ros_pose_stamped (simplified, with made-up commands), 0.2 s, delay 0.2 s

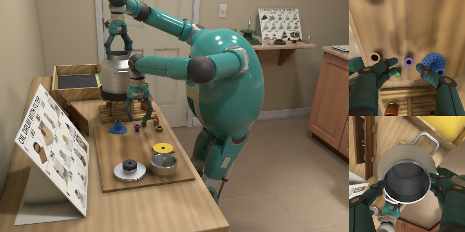R 482 -6 291, 1 -1 -100, -83 -56 0, 87, tips 0 -54 145, 12 51 146, -12 51 146. L 437 216 76, 0 1 -100, 99 -13 -1, 37, tips 0 28 146, 12 -27 147, -12 -27 147. Base. Camera 674 1483 683, -27 -87 -42, -96 28 4
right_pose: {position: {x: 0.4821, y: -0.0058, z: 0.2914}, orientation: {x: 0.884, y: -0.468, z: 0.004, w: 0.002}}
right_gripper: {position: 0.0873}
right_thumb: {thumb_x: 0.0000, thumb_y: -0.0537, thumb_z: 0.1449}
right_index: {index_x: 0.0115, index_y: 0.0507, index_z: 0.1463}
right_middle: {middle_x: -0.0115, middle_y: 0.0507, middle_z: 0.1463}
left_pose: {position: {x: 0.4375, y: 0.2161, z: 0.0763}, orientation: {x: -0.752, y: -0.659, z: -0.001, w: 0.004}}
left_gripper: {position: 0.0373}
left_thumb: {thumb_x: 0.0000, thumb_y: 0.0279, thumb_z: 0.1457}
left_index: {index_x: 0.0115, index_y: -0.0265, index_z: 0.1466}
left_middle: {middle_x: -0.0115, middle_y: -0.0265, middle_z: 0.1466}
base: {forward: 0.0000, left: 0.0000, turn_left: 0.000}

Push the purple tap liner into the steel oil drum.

right_pose: {position: {x: 0.4806, y: -0.0048, z: 0.2833}, orientation: {x: 0.885, y: -0.466, z: 0.004, w: 0.002}}
right_gripper: {position: 0.0724}
right_thumb: {thumb_x: 0.0000, thumb_y: -0.0029, thumb_z: 0.1324}
right_index: {index_x: 0.0115, index_y: 0.0101, index_z: 0.1396}
right_middle: {middle_x: -0.0115, middle_y: 0.0101, middle_z: 0.1396}
left_pose: {position: {x: 0.4398, y: 0.2130, z: 0.0706}, orientation: {x: -0.753, y: -0.658, z: -0.003, w: 0.000}}
left_gripper: {position: 0.0379}
left_thumb: {thumb_x: 0.0000, thumb_y: 0.0278, thumb_z: 0.1457}
left_index: {index_x: 0.0115, index_y: -0.0264, index_z: 0.1470}
left_middle: {middle_x: -0.0115, middle_y: -0.0264, middle_z: 0.1470}
